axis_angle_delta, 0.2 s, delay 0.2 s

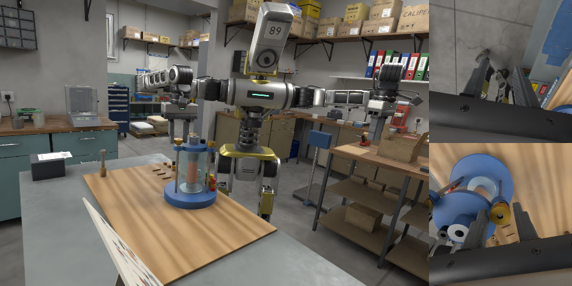R 419 -311 1086, 0 1 -100, 45 -89 -1, 37. L 402 350 1151, 0 0 -100, 59 -81 0, 37. Base. Camera 1218 -205 1301, -96 2 -26, 0 100 9

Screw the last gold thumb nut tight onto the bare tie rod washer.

right position: 0.0 0.0 0.0; rotation: 0.00 0.00 -1.00 40.1; gripper: 1.8
